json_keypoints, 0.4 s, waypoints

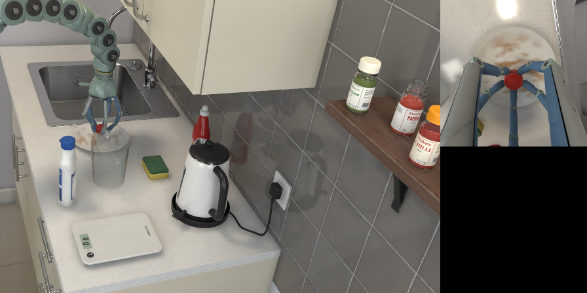R 579 124 55, -1 0 -100, 96 28 -1, 34, tips 0 -23 191, 22 -7 191, 14 19 191, -14 19 191, -22 -7 191. Camera 131 -1548 1100, 41 74 -52, 91 -40 15
{"arm": {"points": [580.5, 123.7, 175.4, 553.2, 116.3, 55.7, 605.3, 131.2, 55.2], "thumb": [0.0, -22.9, 190.7], "index": [22.0, -7.2, 190.5], "middle": [13.7, 18.9, 190.7], "ring": [-13.9, 19.1, 190.9], "little": [-22.3, -7.2, 190.6]}}

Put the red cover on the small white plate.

{"arm": {"points": [581.7, 124.3, 156.0, 563.0, 119.5, 36.0, 601.0, 130.3, 36.1], "thumb": [0.0, -15.4, 188.3], "index": [11.5, -3.3, 186.9], "middle": [7.0, 9.2, 187.0], "ring": [-7.4, 9.8, 187.2], "little": [-12.4, -3.9, 187.0]}}
